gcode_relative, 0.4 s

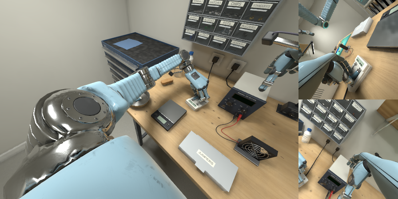R 598 -16 274, 0 0 -100, 100 0 0, 108, tips 16 23 126, 25 155 127, 7 155 127, -11 156 122, -28 156 103. L 606 162 46, 32 -12 -94, 27 96 -3, 24, tips 16 -69 128, 26 -109 128, 7 -109 128, -9 -63 64, -22 -61 56. Camera 100 58 485, 45 49 -75, 73 -68 0

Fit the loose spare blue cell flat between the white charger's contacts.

T2 G91 G1 X3.2 Y1.0 Z9.9 A0.6 B4.0 C0.9 S6.2
T2 M100 (thumb) -0.1 -8.8 -1.5
T2 M100 (index) 0.0 8.8 0.0
T2 M100 (middle) 0.1 9.3 0.1
T2 M100 (ring) 0.1 0.6 3.9
T2 M100 (little) 1.3 -0.2 4.3
